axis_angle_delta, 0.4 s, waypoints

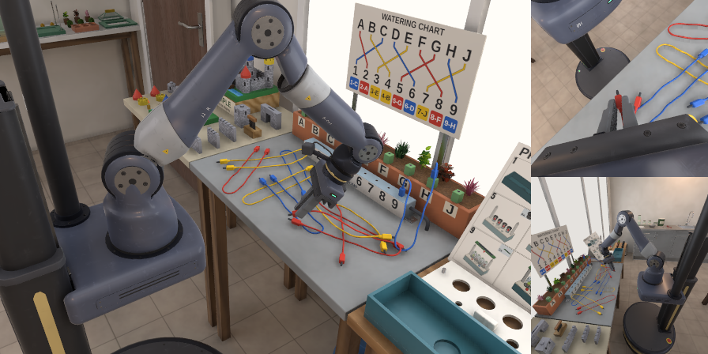R 405 -107 896, -44 34 -83, 51 85 8, 12. Base. Camera -159 -787 1532, 48 70 -53, 83 -55 1

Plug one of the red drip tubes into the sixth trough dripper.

position: 8.7 1.1 6.7; rotation: -0.18 -0.90 0.41 23.7; gripper: 0.0
base: 0.0 0.0 0.0
